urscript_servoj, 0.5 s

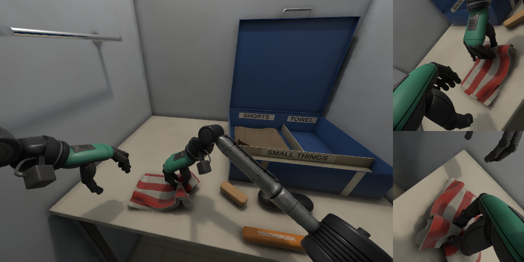R joints 68 11 -46 84 68 -84 -35, 539 64 46, 0 0 -100, 6 100 0, 8, tips 15 26 125, 22 48 125, 7 49 126, -13 47 122, -28 85 110. L joints 32 41 4 129 62 -92 -2, 492 227 134, 11 -6 -99, -82 56 -13, 62, tips 15 -8 124, 21 -85 126, 4 -86 125, -13 -86 122, -28 -88 109. Torso joints 144. Base. Head 0 15. Camera 212 0 445, 87 0 -50, 0 -100 0
servoj([1.1793, 0.1991, -0.8069, 1.4718, 1.1853, -1.4581, -0.6077]) # right
rq_move(235) # right
set_thumb([0.015, 0.026, 0.125]) # right
set_index([0.022, 0.048, 0.125]) # right
set_middle([0.007, 0.049, 0.126]) # right
set_ring([-0.013, 0.047, 0.122]) # right
set_little([-0.028, 0.085, 0.110]) # right
servoj([0.5619, 0.7171, 0.0767, 2.2476, 1.0757, -1.5988, -0.0394]) # left
rq_move(89) # left
set_thumb([0.015, -0.008, 0.124]) # left
set_index([0.021, -0.085, 0.126]) # left
set_middle([0.004, -0.086, 0.125]) # left
set_ring([-0.013, -0.086, 0.122]) # left
set_little([-0.028, -0.088, 0.109]) # left
set_torso([0.144])
set_base([0.000, 0.000, 0.0000])
set_head([-0.0004, 0.2624])

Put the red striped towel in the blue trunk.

servoj([1.2140, 0.1868, -0.7942, 1.4769, 1.1974, -1.4917, -0.5799]) # right
rq_move(255) # right
set_thumb([0.019, 0.065, 0.108]) # right
set_index([0.018, 0.029, 0.115]) # right
set_middle([0.005, 0.037, 0.120]) # right
set_little([-0.028, 0.088, 0.110]) # right
set_thumb([0.015, -0.007, 0.124]) # left
set_index([0.021, -0.086, 0.125]) # left
set_ring([-0.012, -0.085, 0.122]) # left
set_little([-0.027, -0.088, 0.109]) # left
